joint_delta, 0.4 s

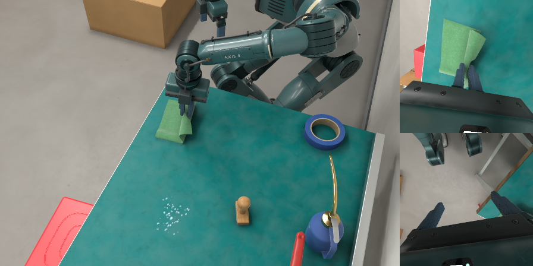R joints 102 6 -77 97 -76 103 -85, 348 53 127, 0 0 -100, 0 100 0, 110. L joints -50 142 42 87 122 -70 86, 526 273 59, 6 -1 -100, -82 57 -6, 10. Torso joints 168. Camera 809 1017 1014, -24 -55 -80, -92 40 0

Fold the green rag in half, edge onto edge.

R500500500501500500500500 L439546510450497551509499
